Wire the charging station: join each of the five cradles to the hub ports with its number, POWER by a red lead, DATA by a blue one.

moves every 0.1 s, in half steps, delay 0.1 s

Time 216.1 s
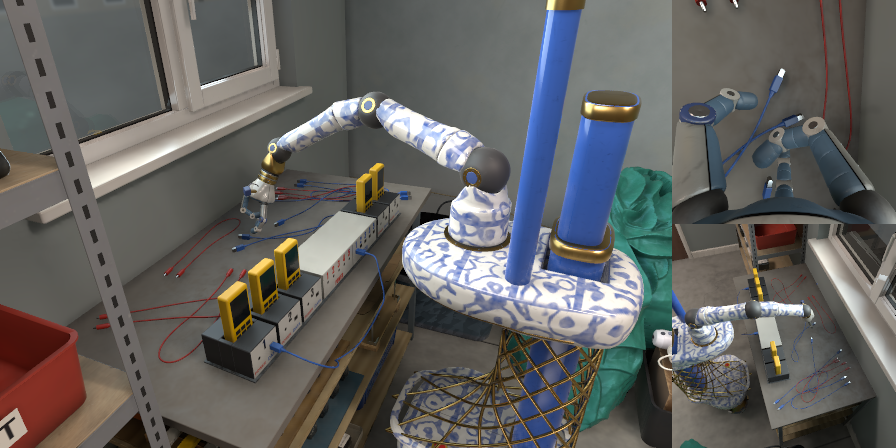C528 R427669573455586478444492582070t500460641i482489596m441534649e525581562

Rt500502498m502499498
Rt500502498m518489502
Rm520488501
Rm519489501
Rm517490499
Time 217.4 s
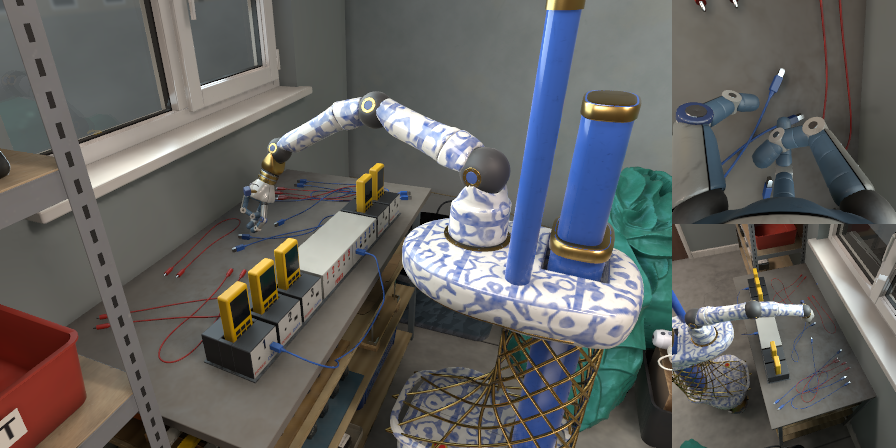C528 R427669573455586478444492582030t500461640i482489596m492504646e525581562

Rt500499501
Rt500499501
Rt500499501
hold
hold
Rt500499500
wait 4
R488512492
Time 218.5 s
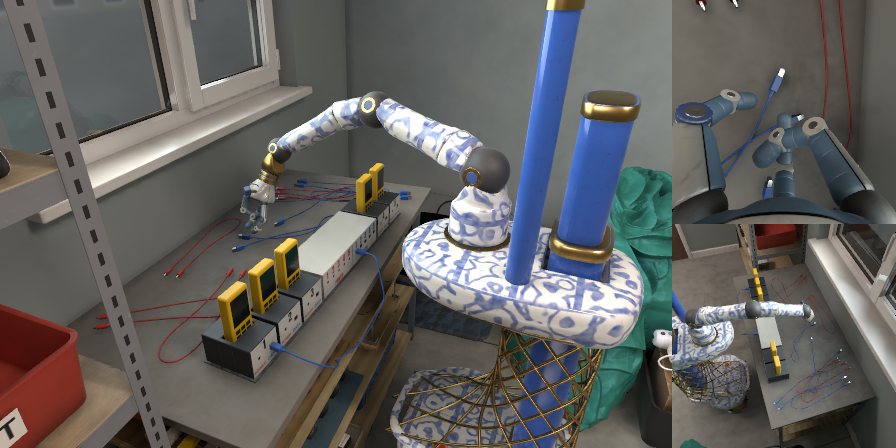C528 R427669573455586478444492582029t500459642i482489596m496503644e525581562

R474528482500498500500
R469538479
R470540481500498500500
R478538487
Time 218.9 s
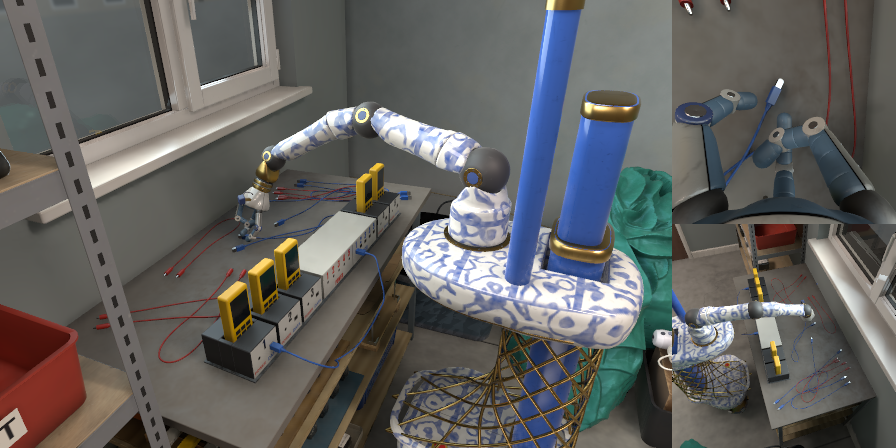C528 R421676569455586477442492581029t500459642i482489596m496503644e519590559

R488532492
R497522497
R500518500
R500514500
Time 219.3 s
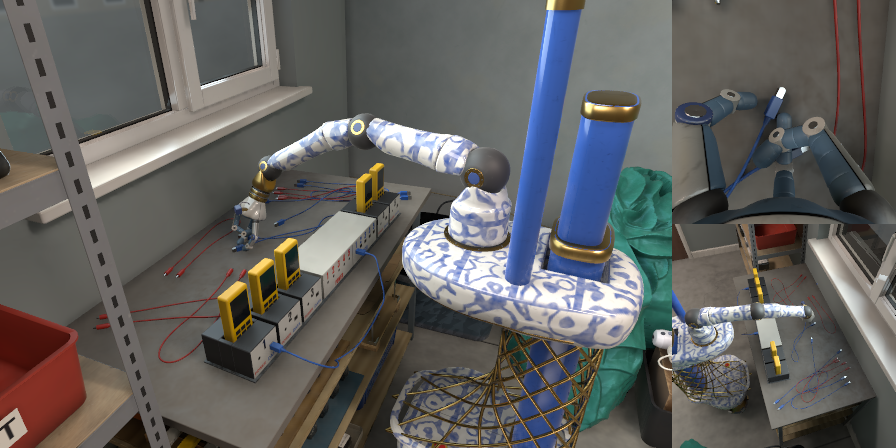C528 R420682568455586477442492581029t500459642i482489596m496503644e517595557

R500510500
Rt500501500
Rt500503498
hold
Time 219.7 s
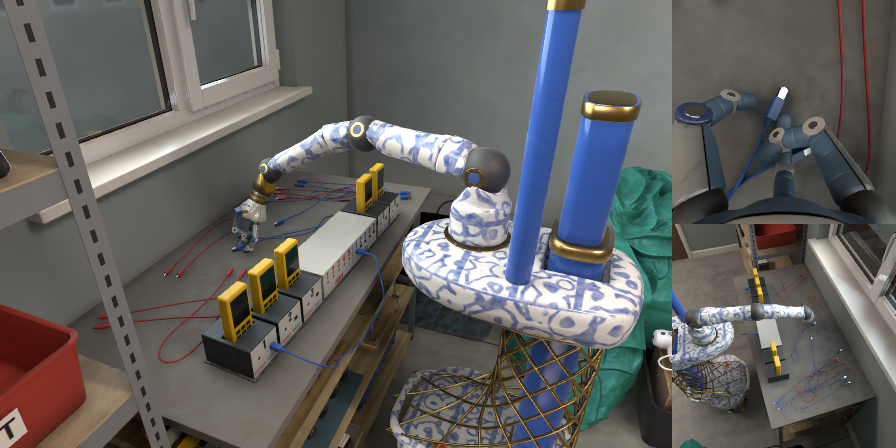C528 R420683568455586476442492581028t500460641i482489596m496503644e517596557

hold
R500500500501498502500m499500501
R500498500m497500501
Rm496500502
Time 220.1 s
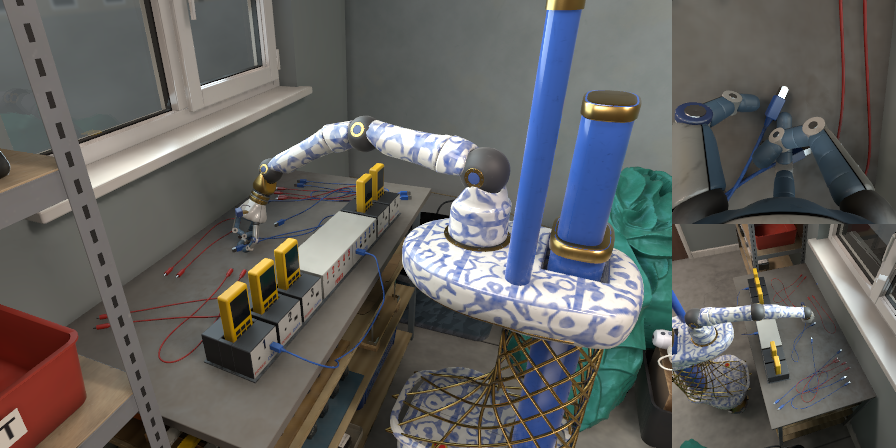C528 R420683568455586477442492581026t500462640i482489596m497502644e517596558

Rm496500502
Rm496500502
hold
Rm497501501
hold
R502500499
Rm498502501
R502498499
